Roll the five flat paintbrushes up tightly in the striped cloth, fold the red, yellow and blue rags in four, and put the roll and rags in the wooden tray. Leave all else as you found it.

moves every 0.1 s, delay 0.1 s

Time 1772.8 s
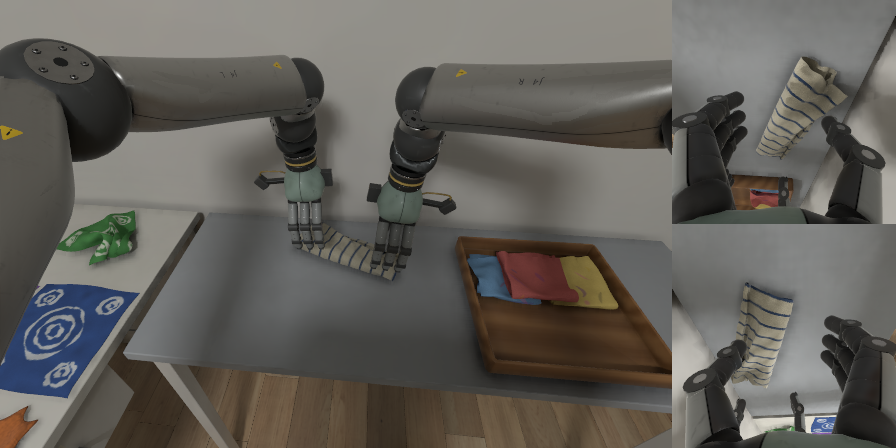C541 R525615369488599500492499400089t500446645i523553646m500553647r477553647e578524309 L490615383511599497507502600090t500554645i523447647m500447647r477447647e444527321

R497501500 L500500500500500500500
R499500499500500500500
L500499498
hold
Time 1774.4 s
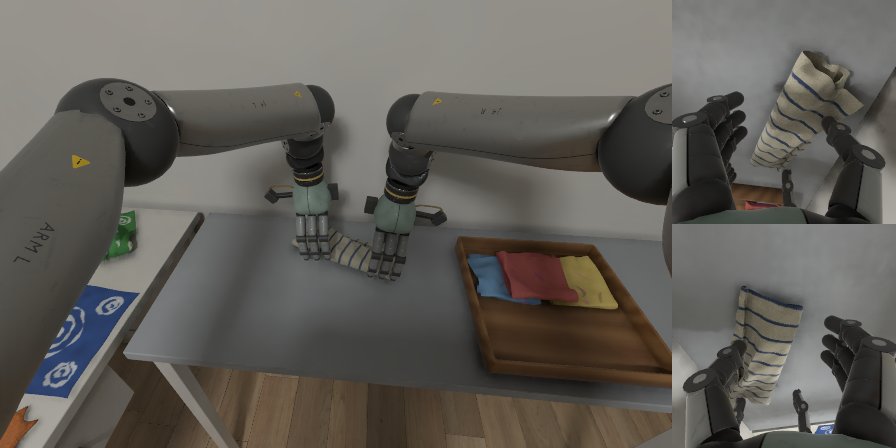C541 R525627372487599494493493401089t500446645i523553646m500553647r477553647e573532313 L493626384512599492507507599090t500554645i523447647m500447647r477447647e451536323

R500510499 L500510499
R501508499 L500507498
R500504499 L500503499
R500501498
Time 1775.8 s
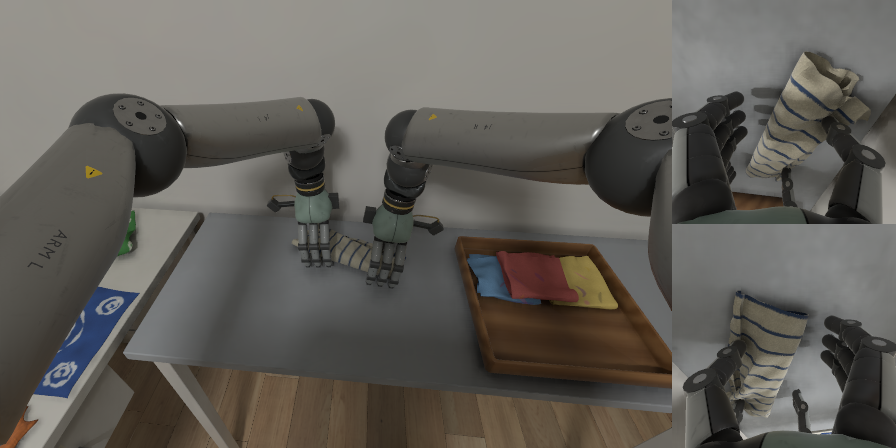C541 R525632372487599494493493401089t500446645i523553646m500553647r477553647e572536314 L493632385512599492507507599090t500554645i523447647m500447647r477447647e452539324

R500500499
hold
R500501498 L499501498
R501502498 L499502497
R501502499 L499502497
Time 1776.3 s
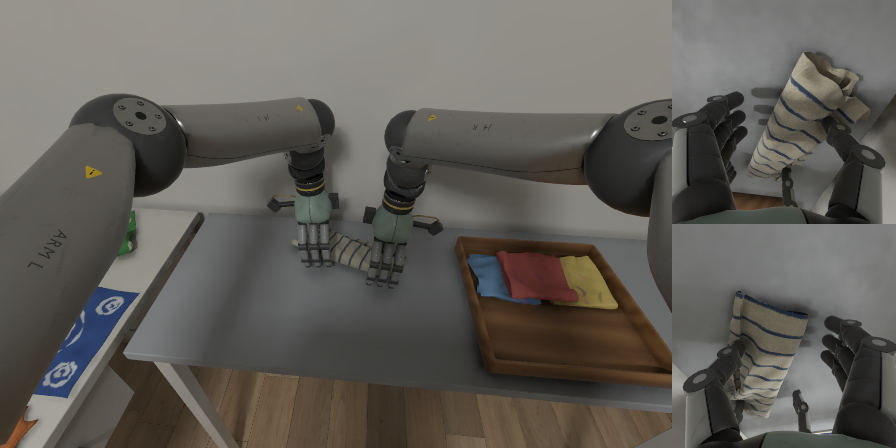C541 R525632372487599494493493401090t500446645i523553646m500553647r477553647e572536314 L493632385512599492507507599090t500554645i523447647m500447647r477447647e452539324

R500502499 L500502498
hold
R500501498 L499501498500501500500
L499500498
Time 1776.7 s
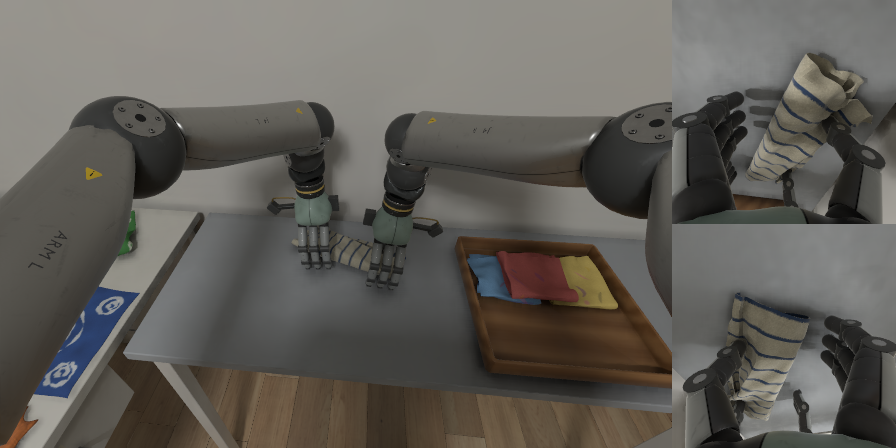C541 R525634372487599494493493401090t500446645i523553646m500553647r477553647e572537314 L493633384512599492507507599090t500554645i523447647m500447647r477447647e451539324

hold
Rt500500499
hold
hold
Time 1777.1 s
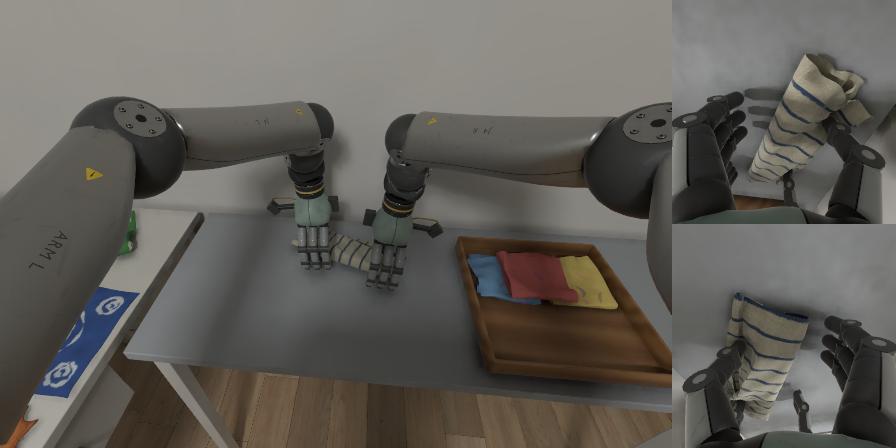C541 R525634372487599494493493401090t500445645i523553646m500553647r477553647e573537314 L493633384512599492508507599090t500554645i523447647m500447647r477447647e451540324

hold
hold
hold
hold
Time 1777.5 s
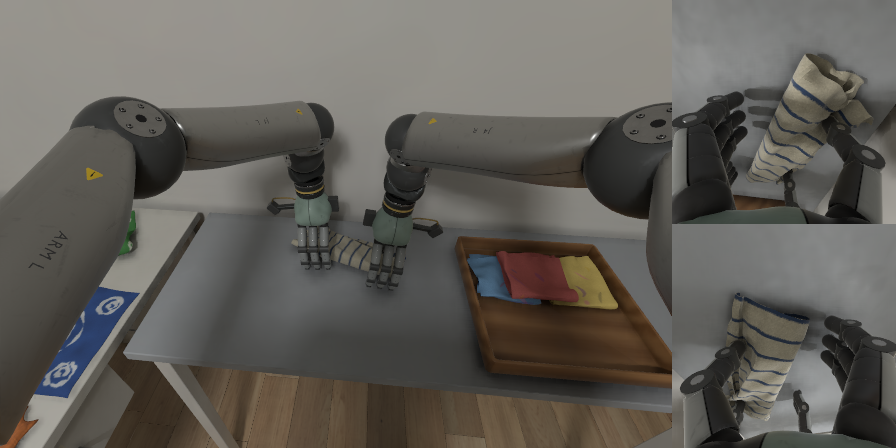C541 R525634372487599494493493401090t500445644i523553646m500553647r477553647e573537314 L493633384512599492508507599090t500554645i523447647m500447647r477447647e451540324

Rt500500501
hold
hold
hold
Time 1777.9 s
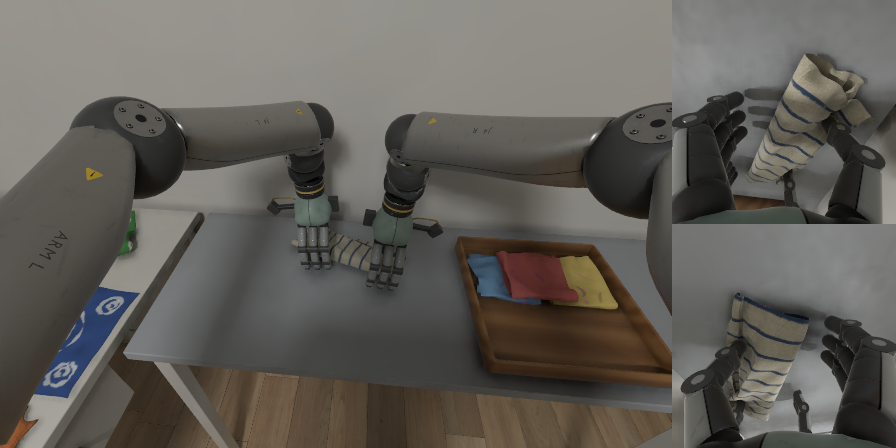C541 R525634372487599494493493401090t500445645i523553646m500553647r477553647e573537314 L493633384512599492508507599090t500554645i523447647m500447647r477447647e451540324

L500500498
L500501498500499500500
hold
L500501499
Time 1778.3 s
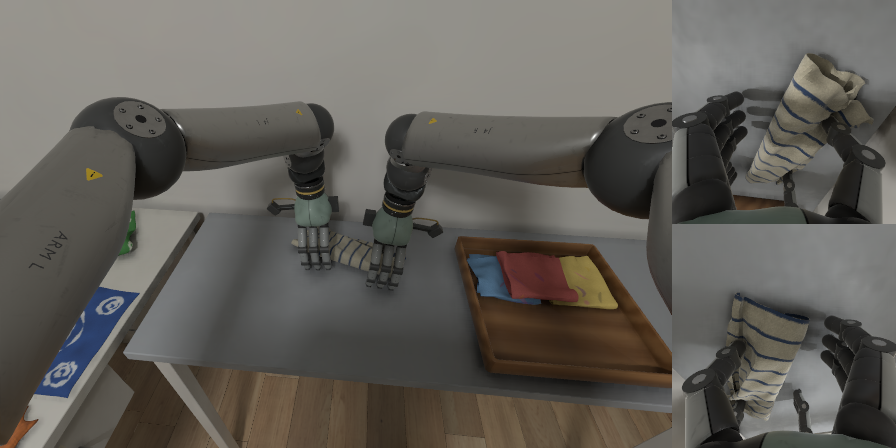C541 R525634372487599494493493401090t500445645i523553646m500553647r477553647e573537314 L493633384512599492507507599090t500555645i523447647m500447647r477447647e451540324

Rt500501500
hold
hold
L499500497
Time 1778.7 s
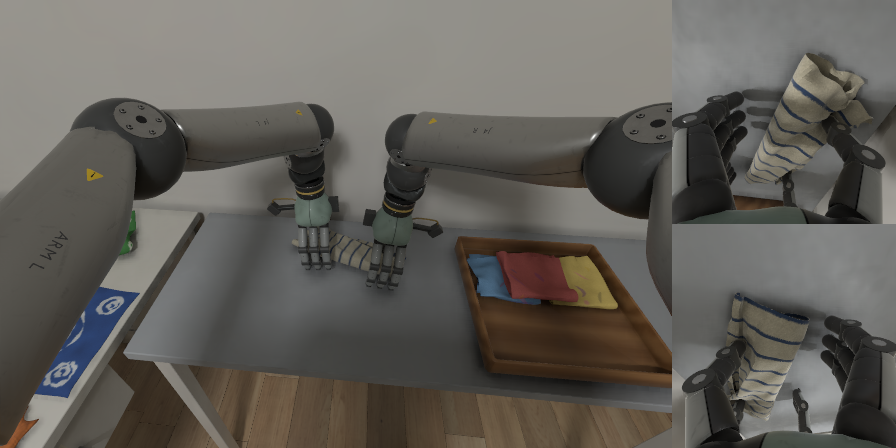C541 R525634372487599494493493401090t500445645i523553646m500553647r477553647e573537314 L493633385512599492507507600090t500554645i523447647m500447647r477447647e451540324

R500500498 L499500496
R500500496 L499500494
R500500495 L499500493t500500499
R500500494 L499500491
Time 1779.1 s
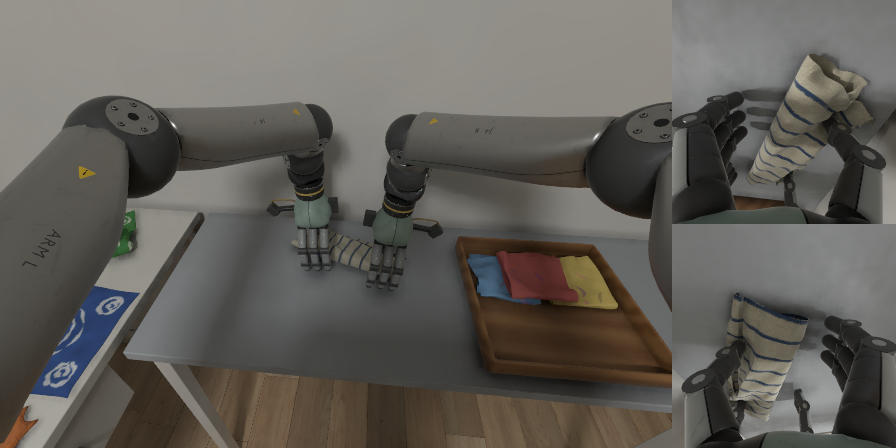C541 R525634372487599494492493401090t500445645i523553646m500553647r477553647e573537314 L493633383512599493507507600091t500555645i523447647m500447647r477447647e450539324

R500499494 L499500491
R499499494 L499500491t500499500
R499500494 L499500491
R500500494 L498500491
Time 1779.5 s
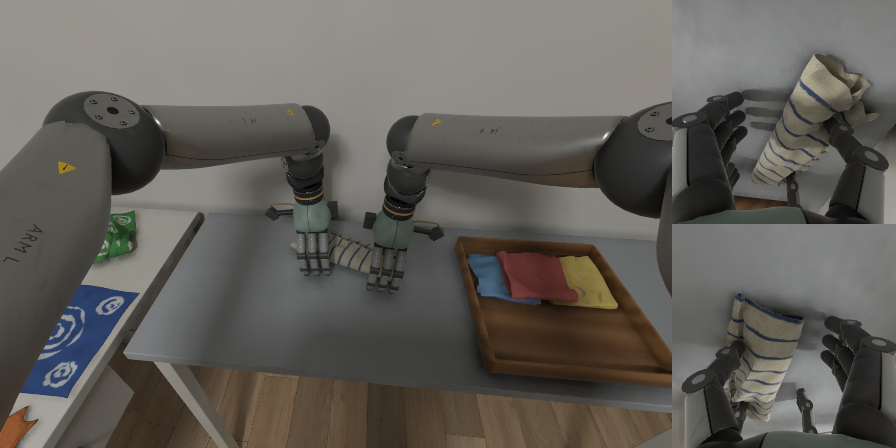C541 R525634370487599494492493401090t500445645i523553646m500553647r477553647e575536314 L493634380512599493507507600091t500556644i523447647m500447647r477447647e446538324

R500499494500499499500 L499500490t500498501
R500499494 L499500490
R500500495500500500500 L499500491
R500500495 L499500491t500498501
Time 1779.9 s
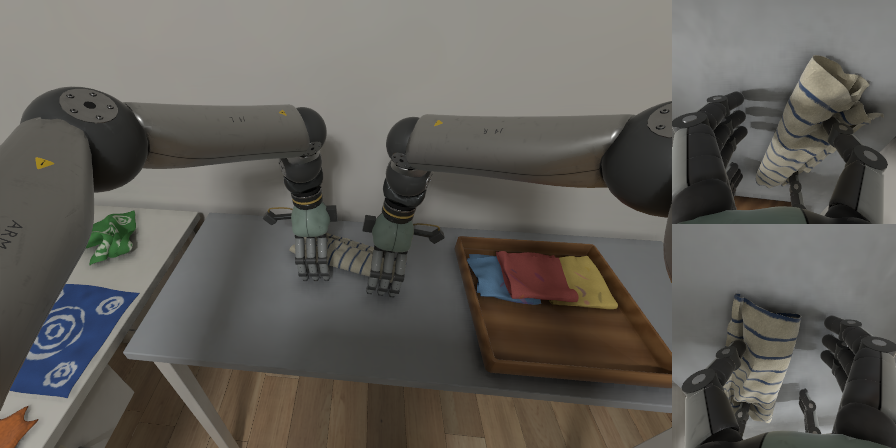C541 R525634368488599494493493400090t500445645i523553646m500553647r477553647e576536313 L492633377512599493507506600091t500556645i523447647m500447647r477447647e442537324

R500499494 L499500491t500497501
R500499494 L499500490
R500499495 L499500490
R499499494 L499501491t500498500
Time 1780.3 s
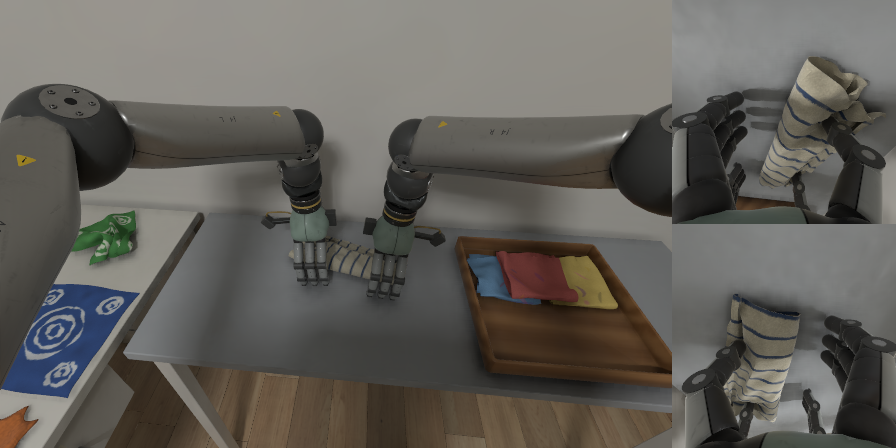C541 R525634366488599494493494400090t500445645i523553646m500553647r477553647e578535313 L492633373512599493507506600090t500555645i523447647m500447647r477447647e439537323

R499499494 L498501491
R500500495 L498501491
R500500495t500500499 L499500491
R500499494t500500499 L499500490
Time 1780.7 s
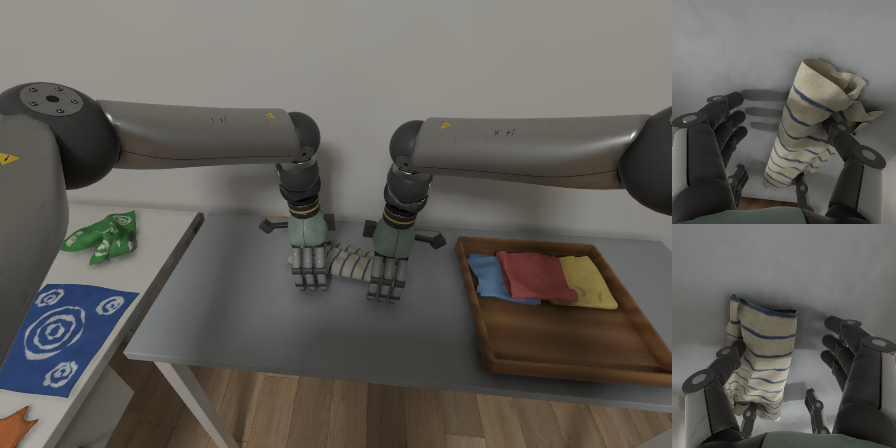C541 R525634364488599494493493400090t500445645i523553646m500553647r477553647e579535313 L492633370512599493507506600090t500555645i523447647m500447647r477447647e435536323

R500499494t500499500 L499501491
R500499494t500500501 L499501491499500500500
R500500494 L499500491
R500500495t500501500 L499500491
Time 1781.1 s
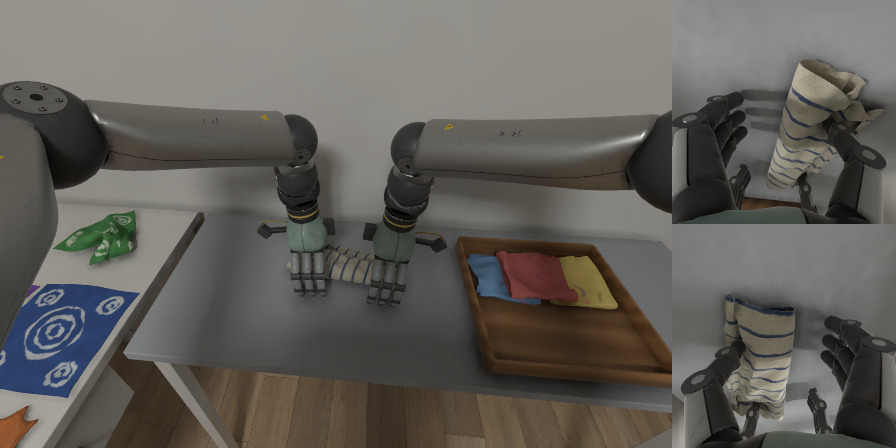C541 R525634362488599494493493400090t500445645i523553646m500553647r477553647e581535312 L491633367512599493507506600090t500555645i523447647m500447647r477447647e433536322

R500499495 L499501491
R500499495 L499501492
R500499496 L499501492
R500500497 L499501494
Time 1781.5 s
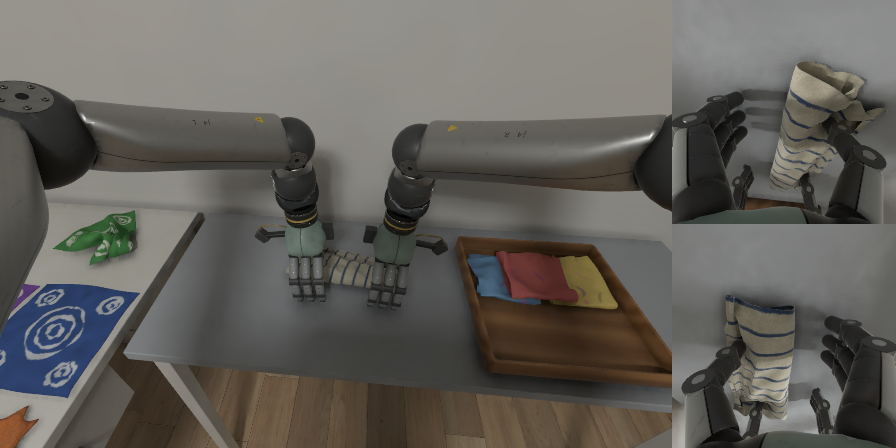C541 R525634360488599494493493400090t500446645i523553646m500553647r477553647e582535312 L491633364512599493507506600090t500555645i523447647m500447647r477447647e430535322

R500500497
L500501498t500498500
R500499499 L500501498
hold
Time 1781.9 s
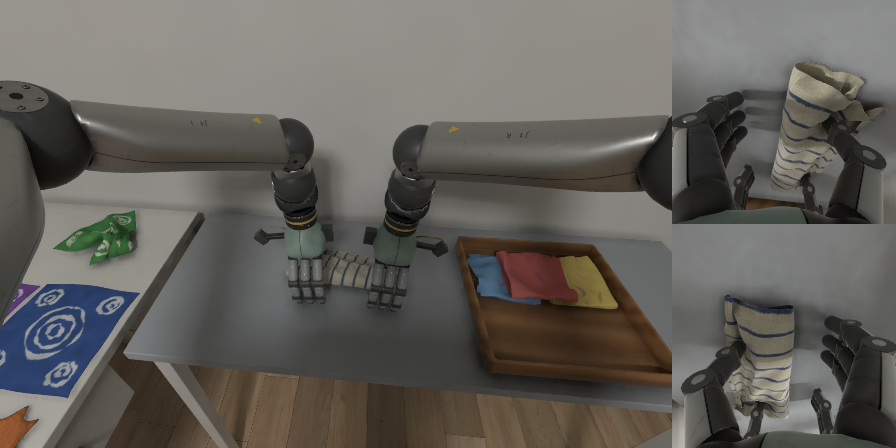C541 R525634360488599494493493400090t500445645i523553646m500553647r477553647e583535312 L491633363512599493507506600090t500555645i523447647m500447647r477447647e429535322

hold
hold
hold
hold
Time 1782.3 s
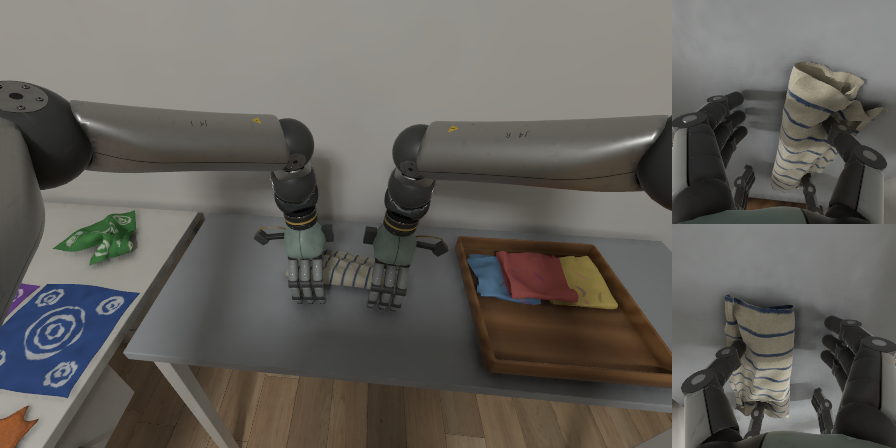C541 R525634360488599494493493400090t500445645i523553646m500553647r477553647e583535312 L491633363512599493507506600090t500555645i523447647m500447647r477447647e429535322

hold
hold
hold
hold
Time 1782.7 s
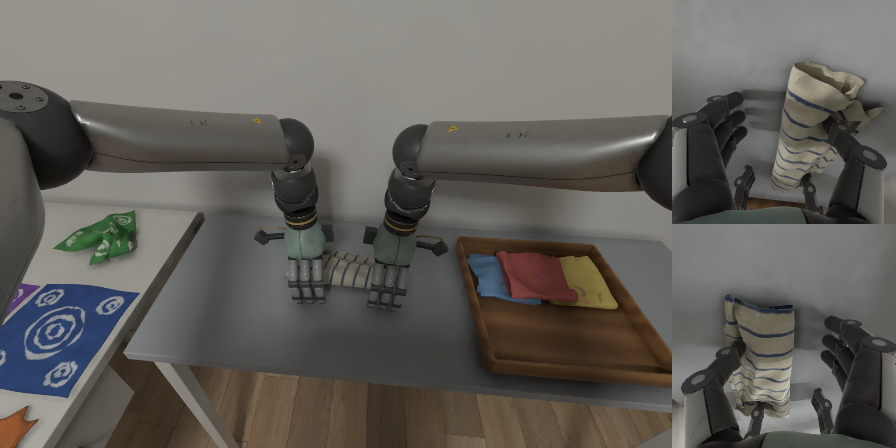C541 R525634360488599494493493400090t500445645i523553646m500553647r477553647e583535312 L491633363512599493507506600090t500555645i523447647m500447647r477447647e429535322

hold
hold
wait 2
R500500498 L500500498
R500500497 L500500497498500500500
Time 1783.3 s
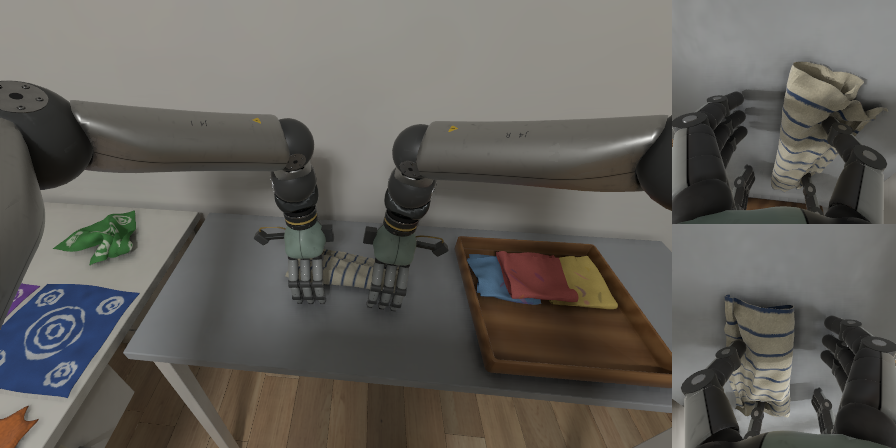C541 R525634360488599494493493400090t500445645i523553646m500553647r477553647e583535312 L491633363512599493507506600090t500555645i523447647m500447647r477447647e429535322

R500500496 L499500495t500498501
R500500496499500500500 L499500493
R499500495 L499500492
R499500494 L499501491
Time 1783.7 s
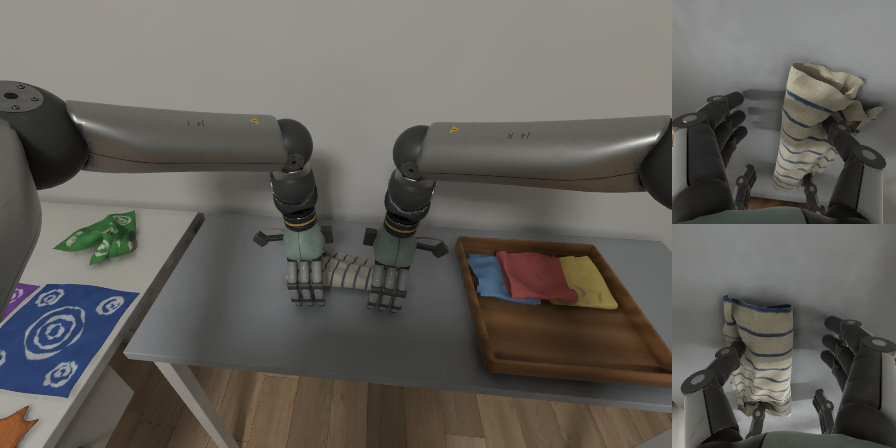C541 R525634359488599494493493401090t500445645i523553646m500553647r477553647e583535312 L491633361512599492507507599090t500555645i523447647m500447647r477447647e428535322

R500500493 L499501491
R500500494t500501501 L499501491
R500500495 L499501491e501499500
R500500495 L499501492t500497500
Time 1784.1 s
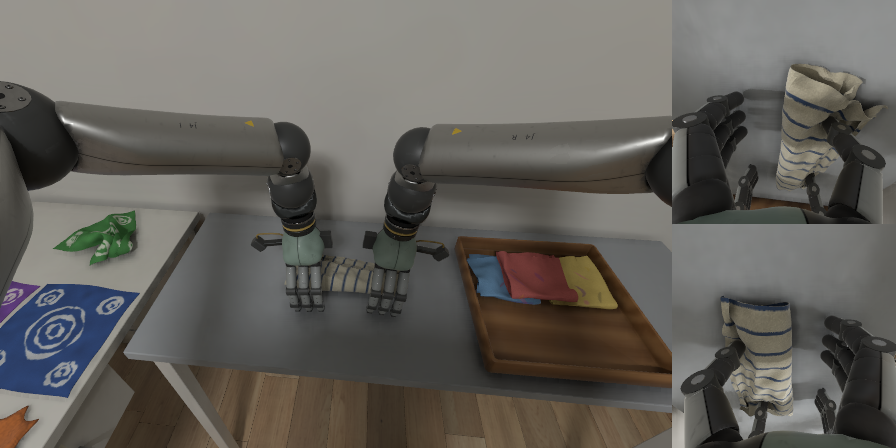C541 R524634357488599494493493401091t500444645i523553646m500553647r477553647e584534311 L490633358512599492507507599090t500555645i523447647m500447647r477447647e426535321

R500501496 L499501494
R500501497
Rt500503500 L500501497
hold
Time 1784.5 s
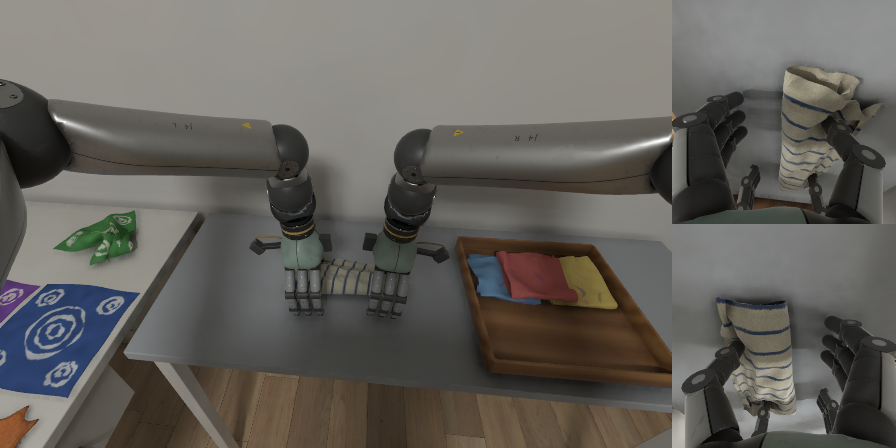C541 R524634356488599494493493400092t500444645i523553646m500553647r477553647e585534311 L490633356512599492507507599089t500554645i523447647m500447647r477447647e425534321

Lt500499500
Rt500503500
Rt500503500
B499500500
Lt500499500 B498500500
B496500500
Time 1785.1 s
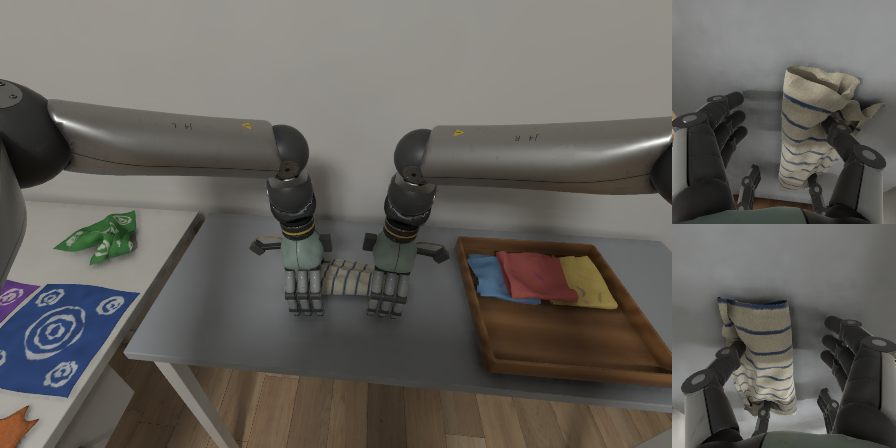C541 R524634355488599494493493400090t500445645i523553646m500553647r477553647e585534311 L490633356512599492507507599089t500554645i523447647m500447647r477447647e425534321

Rt500503501 Lt500499500 B494500500
B492500500
B491500500
B490500500
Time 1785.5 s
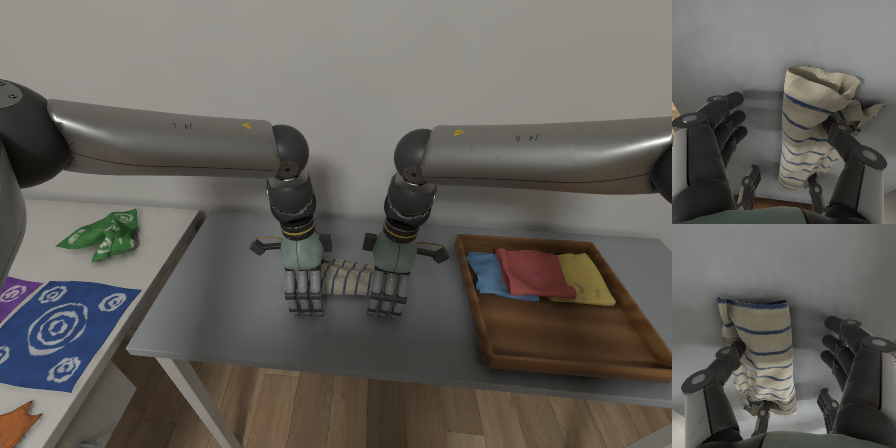C541 R524634355488599494493493400090t500445645i523553646m500553647r477553647e585534311 L490633356512599492507507599090t500555645i523447647m500447647r477447647e425534321

Rt500503500 B489500500
B488500500
B487500500
Rt500502500 B485500500
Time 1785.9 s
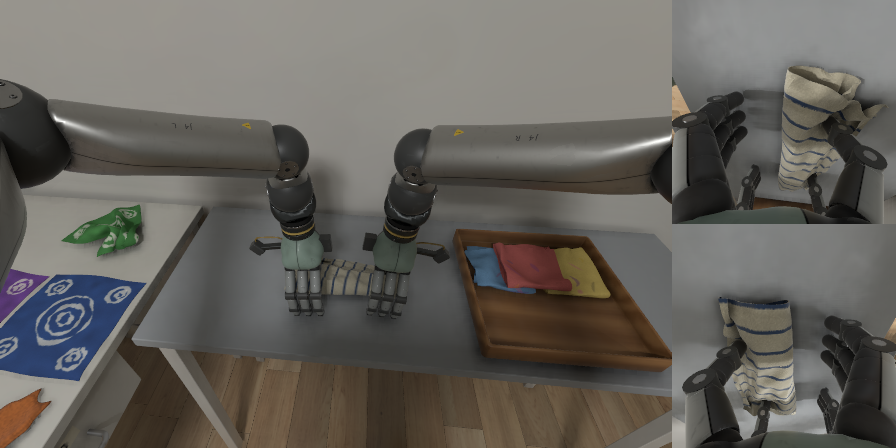C541 R524634355488599494493493400089t500446645i523553646m500553647r477553647e585534311 L490633356512599492507507599090t500555645i523447647m500447647r477447647e425534321

Lt500498501 B484500500
Rt500502500 B484500500
B484500500
Rt500501500 B484500500
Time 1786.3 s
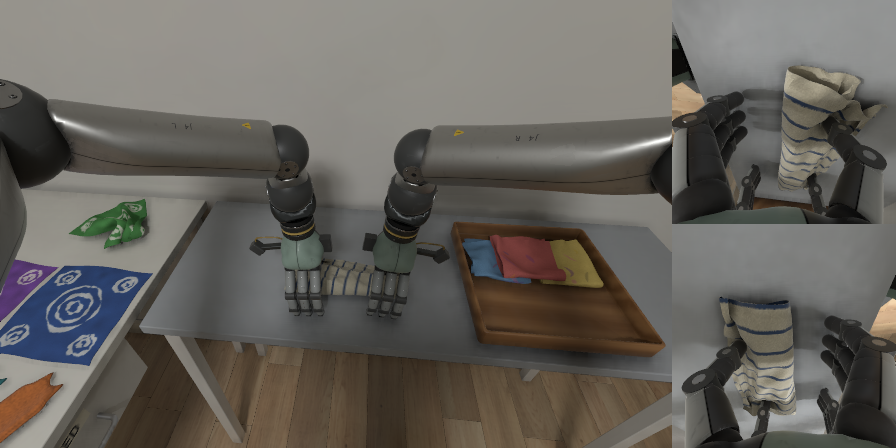C541 R524634355488599494493493400089t500446645i523553646m500553647r477553647e585534311 L490633356512599492507507599090t500555645i523447647m500447647r477447647e425534321

B484500500
Lt500497500 B484500500
B484500500
B484500500
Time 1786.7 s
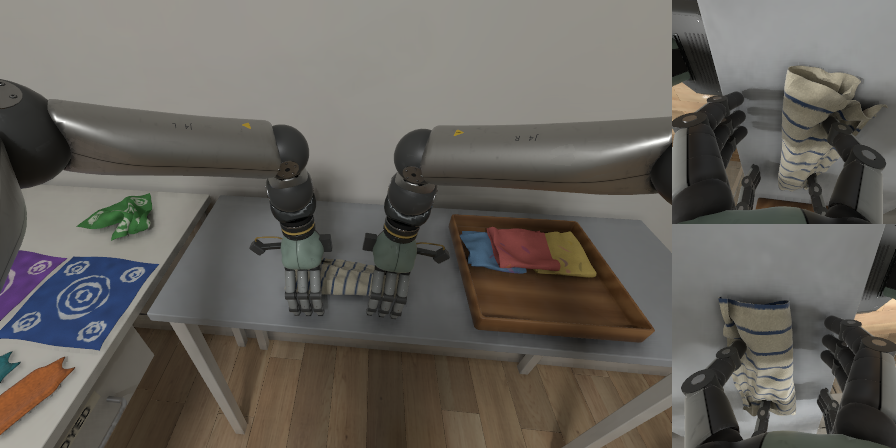C541 R524634356488599494493493401089t500446645i523553646m500553647r477553647e585534311 L490633356512599492507507599090t500555645i523447647m500447647r477447647e425534321

Rt500501501 B485500500
B485500500
B486500500
B488500500
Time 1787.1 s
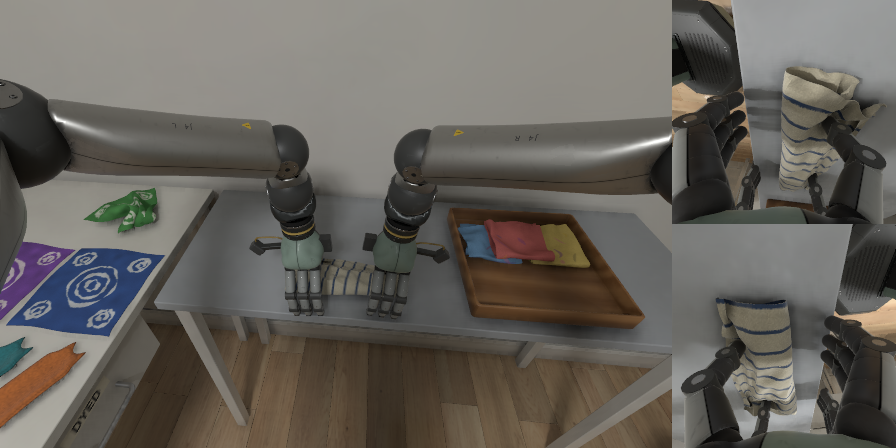C541 R524634356488599494493493401091t500444645i523553646m500553647r477553647e585534311 L490633356512599492507507599089t500554645i523447647m500447647r477447647e425534321

Rt500503500 B489500500
B490500500
B492500500
Rt500503500 B493500500
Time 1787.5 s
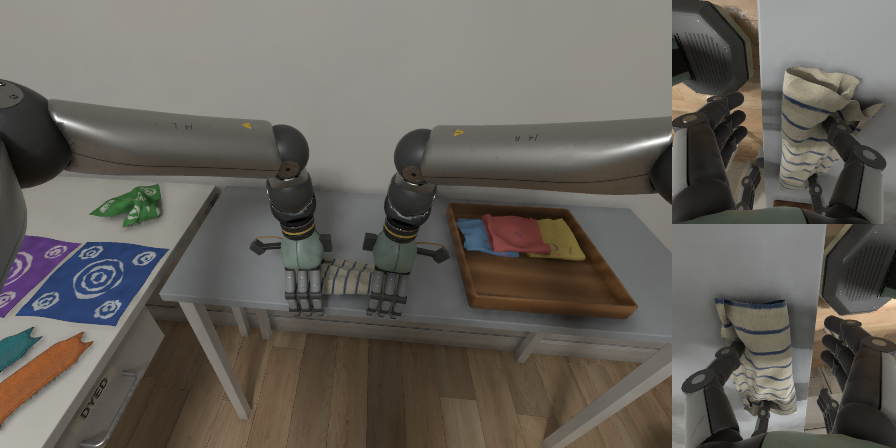C541 R524634356488599494493493400091t500445645i523553646m500553647r477553647e585534311 L490633356512599492507507599089t500554645i523447647m500447647r477447647e425534321

B495500500
B496500500
hold
Lt500499501
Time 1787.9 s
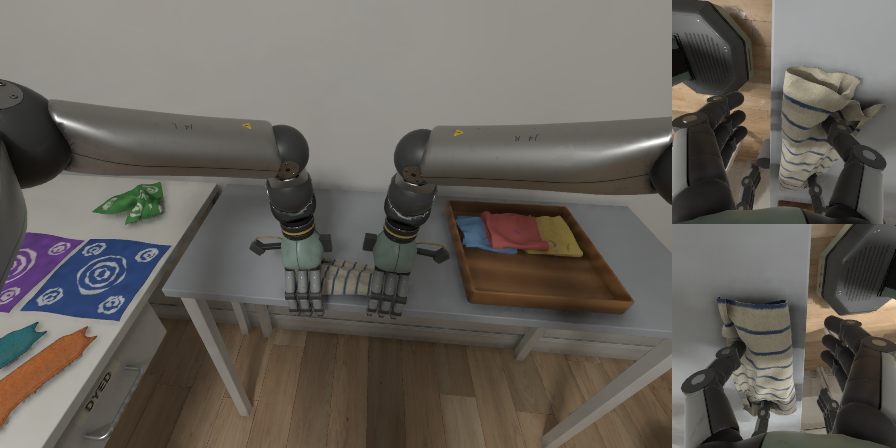C541 R524634356488599494493493401090t500445645i523553646m500553647r477553647e585534311 L490633356512599492507507599090t500554645i523447647m500447647r477447647e425534321

hold
hold
R500501500503500500500t500503501i500498500m500499500r500499500 L500501500503500500500t500498500i500501500
R500502500506500500500t500505500i500495500m500496499r500496499 L500502500506500500500t500495500i500505500m500504500r500503500
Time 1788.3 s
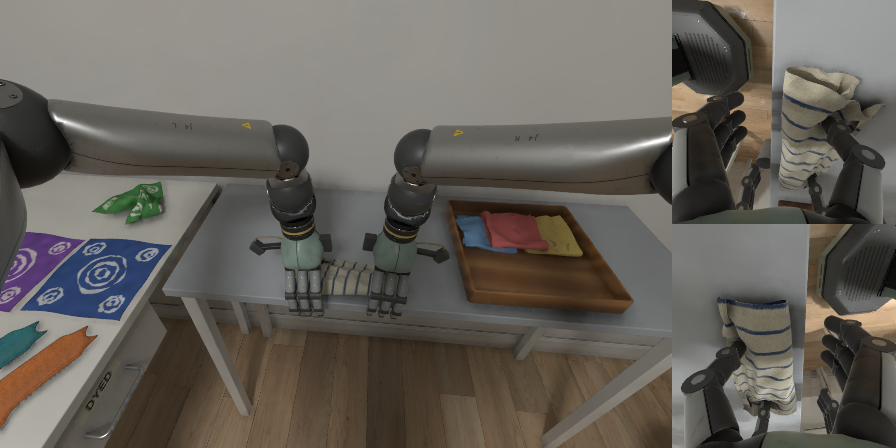C541 R524634356488599494493493401090t500446645i523553646m500553647r477553647e585534311 L490633356512599492507507599089t500554645i523447647m500447647r477447647e425534321

R500503500507500500500i500494500m500496500r500496500 L500503500507500500500t500492500i500508500m500507500r500507500
R500502500506500499500i500494500m500495500r500495500 L500503501507500499500t500492500i500505500m500510500r500510500
R500502500506500499500t500502500m500495500r500495500 L501502501507500499500t500498500i500505500m500504500r500504500
R500502500507500500500t500502500 L500502500507500499500i500504500m500504500r500504500
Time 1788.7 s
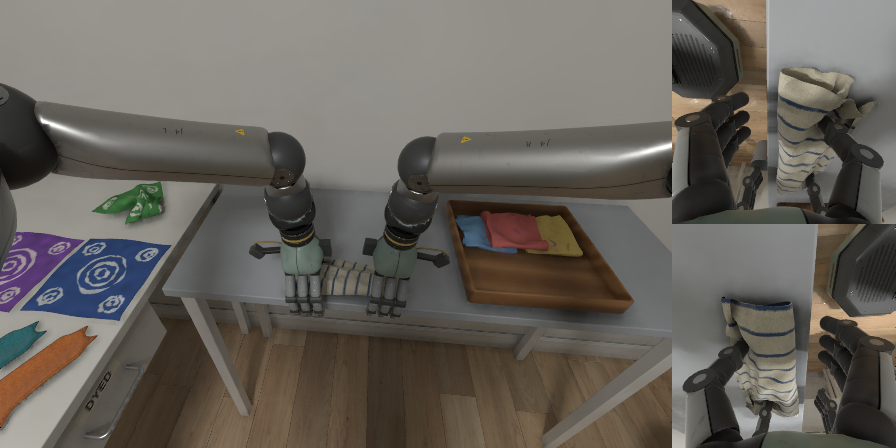C541 R524635356488599503493502400082t500449645i523547646m500549647r477549647e588534310 L490634357512599502507497600078t500549645i523453647m500453647r477453647e422534320

R501502499507500500500t500503500 L500502500507500499500t500500499
R500502498507500499500t500499500i500499500 L501502500507500500500t500498500
R500502498507500499500t500503500i500497500m500497500r500497500 L500502499507500500500t500496500
R500501498506500500500t500501500i500499500m500499500r500499500 L500502498507500499500t500498500i500501500
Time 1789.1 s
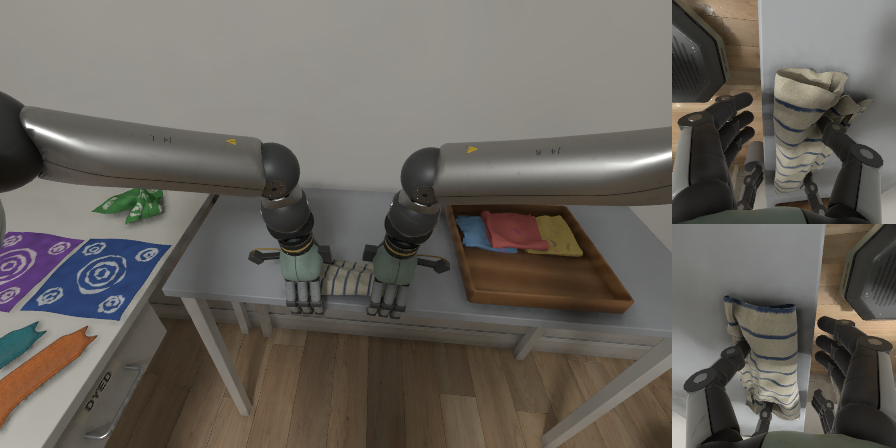C541 R525636356489599513493513401077t500451645i523546646m500545646r477545646e591535309 L490635358513598513507486599073t500548645i523457647m500457647r477457647e420535319

R500502498506500500500t500502500i500499500m500499500r500499500 L500502498507500499500t500495500i500504500m500503500r500503500
R500502497507500499500t500502500i500501500m500501500r500501500 L500502498507500499500t500499500i500501500m500501500r500501500
R500502497507500499500 L500502498507500499500t500498500i500501500
R500502498507500500500 L500502498507500500500i500499500
